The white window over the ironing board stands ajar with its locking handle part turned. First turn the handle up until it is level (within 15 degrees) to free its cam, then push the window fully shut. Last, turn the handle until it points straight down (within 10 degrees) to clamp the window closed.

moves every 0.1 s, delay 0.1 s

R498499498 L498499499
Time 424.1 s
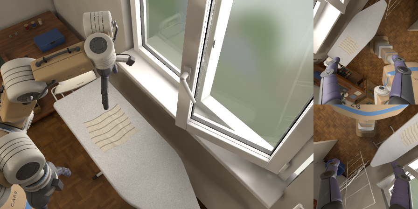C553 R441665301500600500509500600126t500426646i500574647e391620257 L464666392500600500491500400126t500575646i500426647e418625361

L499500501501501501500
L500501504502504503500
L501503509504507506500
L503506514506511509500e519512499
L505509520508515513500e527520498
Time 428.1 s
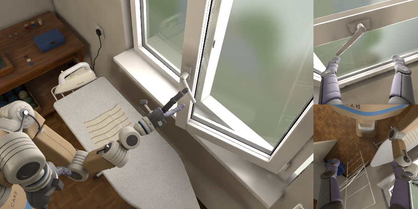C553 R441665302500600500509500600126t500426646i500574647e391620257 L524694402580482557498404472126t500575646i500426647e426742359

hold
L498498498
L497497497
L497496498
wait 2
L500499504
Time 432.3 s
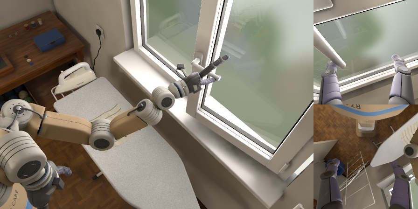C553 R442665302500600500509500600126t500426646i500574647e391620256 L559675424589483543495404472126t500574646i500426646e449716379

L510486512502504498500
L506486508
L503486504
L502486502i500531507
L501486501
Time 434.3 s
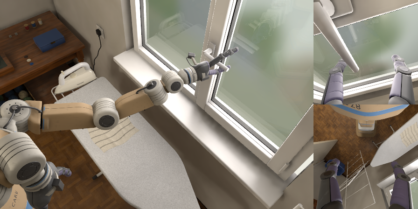C553 R442665302500600500509500600126t500426646i500574647e391620256 L568685440592496538505403478105t500574646i500453654e452703392

L491537503493501516500i500475494
L492530499495501513500i500479494
L494524497496500509500i500489496
L497521498498499505500
L500526499499498503500
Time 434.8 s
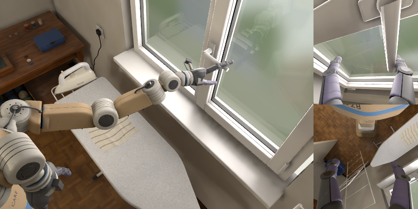C553 R441665301500600500509500600126t500426646i500574647e391620256 L565704442591521536527405487126t500578644i500428648e451706393

L500534501500497502500t500490505
L498537504501496502500t500487507
L494537508501494502500t500484508
L489535512500492502500t500480509
L483530515500492502500t500479509
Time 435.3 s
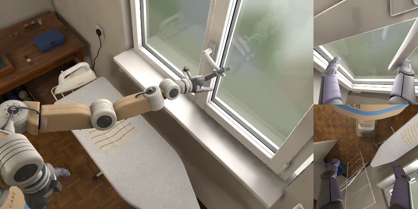C553 R441665301500600500509500600126t500426646i500574647e392620257 L564716444588522542529405489126t500585641i500426647e450707393

L478527517500491502500t500479508
L474521519500491501500t500480507
L472516520499492501500t500482506e489523501
L475511522499494500500
L478508522499495499500
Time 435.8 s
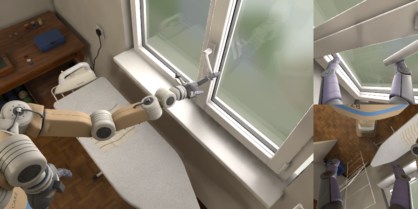C553 R442666301500600500509500600126t500426646i500574647e391620257 L556726449581524553534406491126t500572647i500426647e446720390

L481505519t500491503
L485502516498497498500t500493503
L487501514t500494502
L488500512t500495502
L489500510t500497501
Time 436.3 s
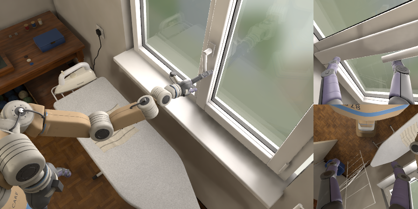C553 R442665301500600500509500600126t500426646i500574647e390620256 L550729455579524556535407491126t500569648i500426647e443724392

Lt500498501
Lt500498501
Lt500498501
Lt500498501
L495498503t500498501
L497497498t500498500
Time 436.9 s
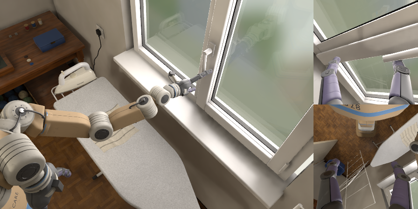C553 R442665301500600500509500600126t500426646i500574647e390619256 L550730456579525556536407491126t500572647i500426647e443725392

L498497487498499496500
L497498474499500495500t500499500
L489499463501501495500t500501499
L480498459502501495500t500503499
L475499464502501495500t500503499
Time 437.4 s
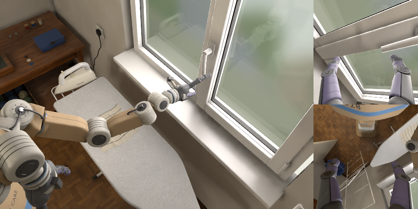C553 R441665302500600500509500600126t500426646i500574647e391620256 L548730448580521556531405491126t500571647i500426647e441729385

L475499472502501495500e478525485
L481498483502501497500
L487498491502500498500
L493499495501500499500
hold
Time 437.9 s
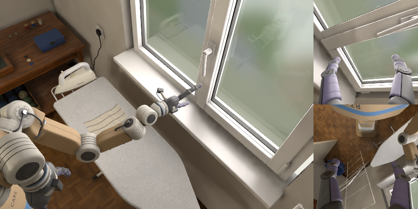C553 R441665302500600500509500600126t500426646i500574647e391620257 L538730435582514556525404488126t500574646i500426647e431741377

hold
hold
hold
hold
hold
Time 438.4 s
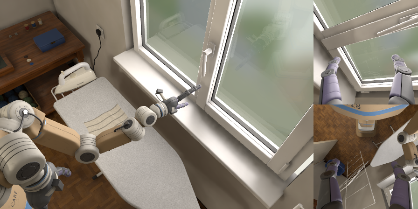C553 R442665301500600500509500600126t500426646i500574647e391620256 L538730435582514556525404488126t500574646i500426647e430742377

hold
hold
hold
hold
hold
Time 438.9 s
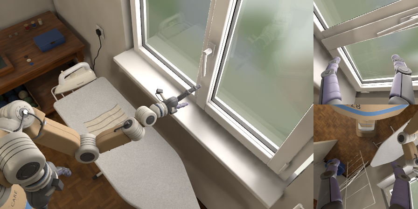C553 R441665301500600500509500600126t500426646i500574647e391620256 L538730435582514556525404488126t500574646i500426647e430742377

hold
hold
hold
hold
hold
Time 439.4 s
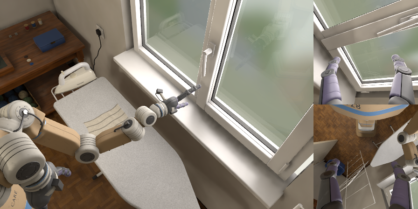C553 R441665301500600500509500600126t500426646i500574647e391620256 L538730435582514556525404488126t500574646i500426647e430742377

done
